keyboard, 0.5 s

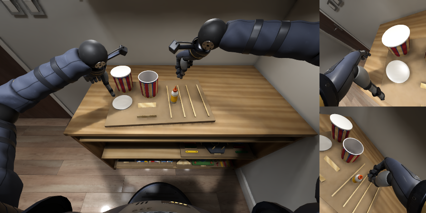R 95 315 448, 0 100 0, -31 0 95, 0, tips 15 42 124, 24 50 125, 7 51 125, -10 41 60, -21 40 55. L -249 356 413, 0 100 0, 69 0 -72, 96, tips 15 24 117, 21 -117 117, 4 -120 117, -13 -118 115, -28 -115 95. Base. Head 1 50. Camera 520, 0 77 64, 100 0 0

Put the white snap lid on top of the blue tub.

L> d7 f38 w23 q24 thumb 0 -4 2 index 0 2 1 middle 0 3 2
